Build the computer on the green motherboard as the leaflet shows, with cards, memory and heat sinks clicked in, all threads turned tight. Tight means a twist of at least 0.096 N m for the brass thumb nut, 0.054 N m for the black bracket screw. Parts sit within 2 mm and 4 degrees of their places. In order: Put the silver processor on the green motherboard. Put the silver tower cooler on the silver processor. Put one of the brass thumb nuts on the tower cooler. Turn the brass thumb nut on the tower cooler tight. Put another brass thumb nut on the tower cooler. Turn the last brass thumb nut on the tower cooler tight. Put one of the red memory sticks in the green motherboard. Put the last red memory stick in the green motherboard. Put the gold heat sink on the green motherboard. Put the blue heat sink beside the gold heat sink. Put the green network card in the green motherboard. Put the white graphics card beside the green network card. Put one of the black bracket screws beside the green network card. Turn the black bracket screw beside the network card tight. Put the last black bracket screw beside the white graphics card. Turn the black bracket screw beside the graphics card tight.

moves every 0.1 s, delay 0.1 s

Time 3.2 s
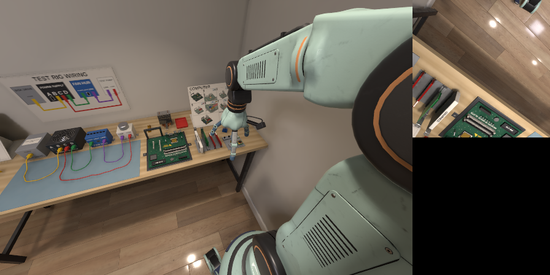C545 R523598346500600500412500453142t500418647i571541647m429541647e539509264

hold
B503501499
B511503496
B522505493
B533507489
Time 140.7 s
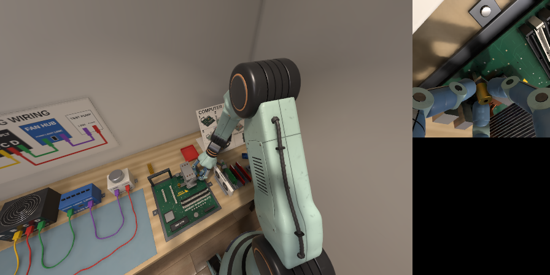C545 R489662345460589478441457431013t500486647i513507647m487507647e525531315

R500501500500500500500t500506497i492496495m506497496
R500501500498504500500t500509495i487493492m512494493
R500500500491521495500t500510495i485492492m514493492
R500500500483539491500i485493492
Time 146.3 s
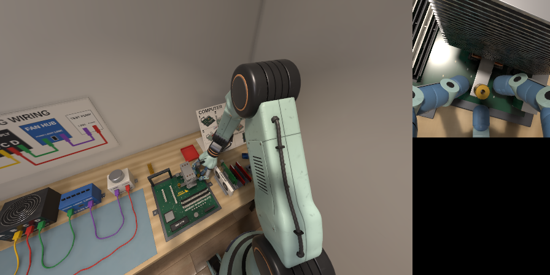C545 R490662345456587476449498586029t500478647i519511646m480511647e526532316

R500500500524452514500
R500500500525451513500
R500500500525451513500
R500500500524451513500
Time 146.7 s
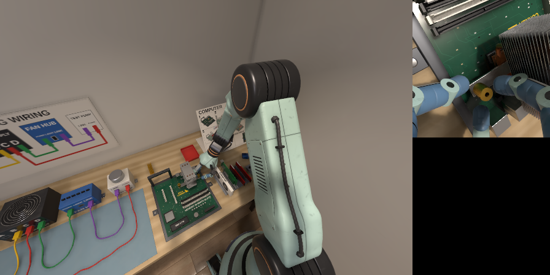C545 R490662345456587477413465535029t500478647i519511646m480511647e526532316

R500500500524451513500
R500500500524451513500
R500500500523455512500
R500500500514472508500
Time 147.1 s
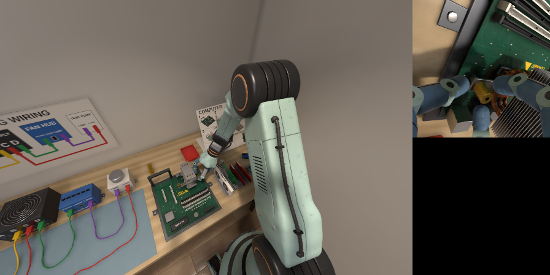C545 R490661345456587476426450455029t500478647i519511646m480511647e526533317

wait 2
R500500500500500500500
hold
Rt500506500i495497500m506497500
R499500499502500496500t500504500i498499500m502499499
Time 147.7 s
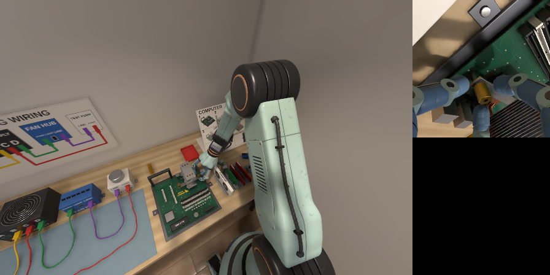C545 R490661345456587476444453432029t500478647i519511646m480511647e526533317

R497500498504500494500t500505498i494496498m507496497
R497499499503500496500t500505500i496497500m505497500
Rm503498501
Rt500503501i497499501m502499501
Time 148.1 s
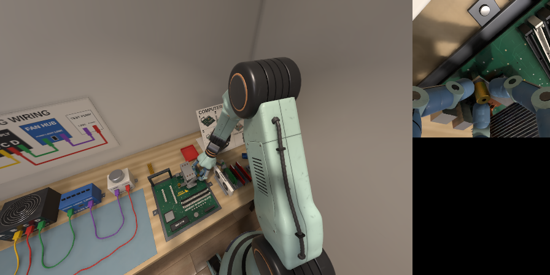C545 R489661345461590479441459431016t500484646i514508646m486508645e525531314

R500500500498504499500t500503500i496498500m504498500
R500500499491521495500t500503498i495497497m505497497
R500500500483540491500t500506497i492495495m509495495
R500501500479549488500t500507496i490495494m510494494
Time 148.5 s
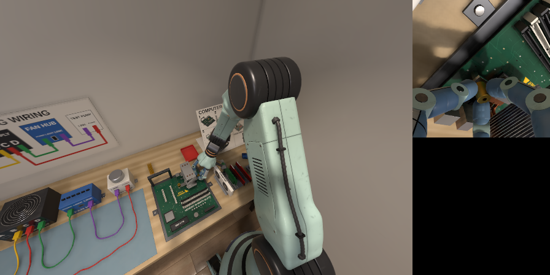C545 R489661345461590479432457441012t500487647i513507647m488507647e525531314

R500500500479550488500t500507496i488496494m510494494
R499500500479550488500t500508496i486495492m510493494
R499500500478551488500i485495492
R500499500478551489500m508494495
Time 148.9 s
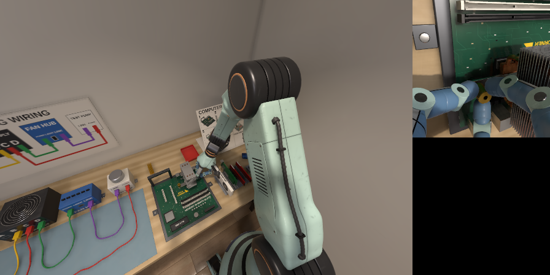C545 R489662345462590479408465517009t500488645i514505646m490506645e524531314

R500499500479551489500i484496492
R500499500479551488500
R500499500479550489500i483497491m506495497
R499500500478551489500
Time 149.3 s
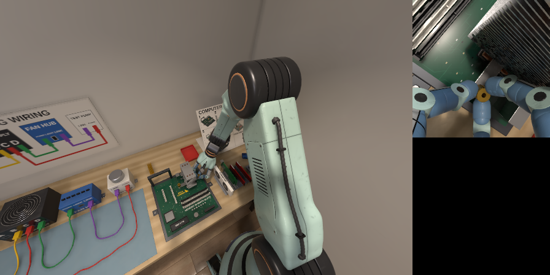C545 R489661345462590480452499588009t500488646i513505647m491506644e524531314

R499500500478552489500
R499500500479550489500t501510495i486495492m506494497
R499501500478550489500
R499501500478550489500t501511494i489495494
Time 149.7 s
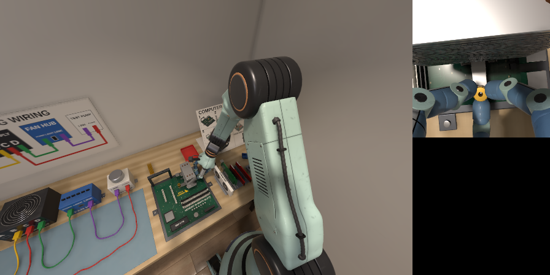C545 R489661345462590480528532591009t500486647i510506645m490506645e524531314

R500500500478550489500t501511494i491495495
R500500500479550489500
R500500500479550488500i493494497m508495496
R500500500478551488500
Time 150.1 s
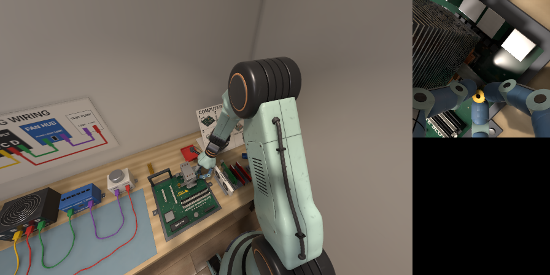C545 R489661345461590479579544543008t500486647i508506644m489505645e525531314

R500501500479550489500t501512493i494494497m509494495
R500501500478551489500
R499501500478550489500i494495497m509492494
R499501500479550488500
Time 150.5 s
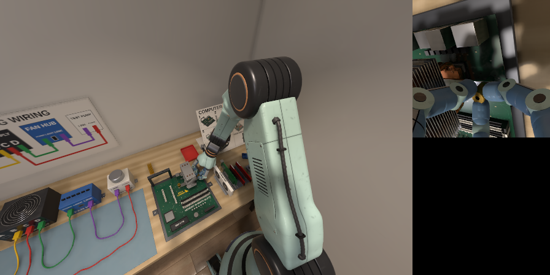C545 R489661345461590479588529462009t500487646i509505644m488506646e525531314

R499501500479550488500
R499501500478551489500i494495497m511490492
R499501500480547490500
R499500500487530493500
